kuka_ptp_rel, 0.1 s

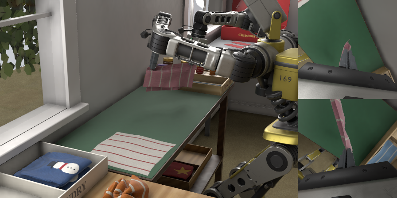R joints 104 28 -87 104 101 -82 15, 422 -25 193, 12 22 -97, 88 -47 0, 2. L joints 105 25 -92 82 91 -103 118, 512 144 194, 11 21 -97, 88 -47 0, 2. Torso joints 297. Base. Camera -587 1521 678, 59 -73 -34, -77 -63 1

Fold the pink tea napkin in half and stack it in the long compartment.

R: GRIP(0.0)
L: GRIP(2.2)
SET_base({forward 0.0, left 0.0, turn_left -3.59})
